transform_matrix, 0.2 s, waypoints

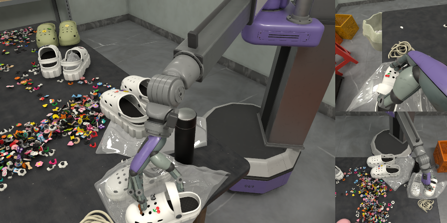R 382 855 91, -49 42 -77, 86 36 -35, 74, tips 15 3 122, 21 91 122, 4 92 123, -11 91 119, -28 92 103. Camera 327 1204 591, 9 -79 -61, -99 -11 0
matrix: -0.134 0.862 -0.488 0.382 0.833 0.365 0.416 0.855 0.537 -0.351 -0.767 0.091; gripper: 0.074; thumb: 0.015 0.003 0.122; index: 0.021 0.091 0.122; middle: 0.004 0.092 0.123; ring: -0.011 0.091 0.119; little: -0.028 0.092 0.103

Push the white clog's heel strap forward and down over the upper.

matrix: -0.068 0.850 -0.522 0.388 0.817 0.348 0.460 0.857 0.573 -0.395 -0.718 0.089; gripper: 0.064; thumb: 0.015 0.010 0.122; index: 0.021 0.086 0.123; middle: 0.004 0.088 0.123; ring: -0.012 0.086 0.119; little: -0.028 0.089 0.104
